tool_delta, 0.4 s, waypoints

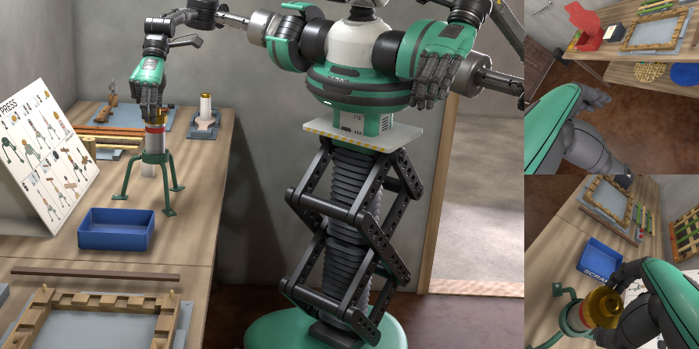R -243 441 1564, 1 100 0, -14 0 -99, 52, tips 14 12 124, 24 80 125, 7 79 126, -9 41 57, -21 40 52. L 326 274 1182, 0 100 0, 65 0 76, 96, tips 15 12 123, 21 -106 124, 4 -106 125, -13 -107 122, -28 -104 102. Base. Camera 1472, 2 35 94, 100 -5 0

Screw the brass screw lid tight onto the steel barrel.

R502500499500500589485t503513498i500493500m499492498r499501499l500501499 L500501500 B500500500
